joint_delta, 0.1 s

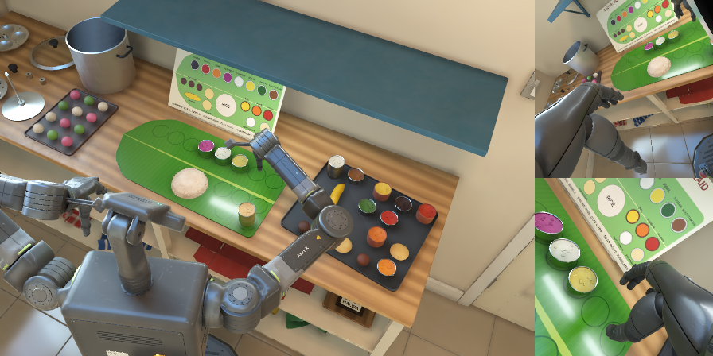R joints 91 42 -73 90 58 -73 43, 635 -200 90, 1 0 -100, 100 9 1, 67, tips 15 6 124, 24 88 125, 6 88 125, -10 40 66, -21 39 59. L joints 153 49 -65 136 126 -106 94, 224 158 324, 0 0 -100, -100 0 0, 96, tips 15 12 123, 21 -106 124, 4 -106 125, -13 -107 122, -28 -104 102. Torso joints 185. Base. Camera -357 -304 1307, 60 5 -80, 11 -99 3

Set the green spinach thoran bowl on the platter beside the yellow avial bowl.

R489584519526546523429499t500499500i500500500m500500500r500500500l500500500 L499500499501499500500500 B500500500
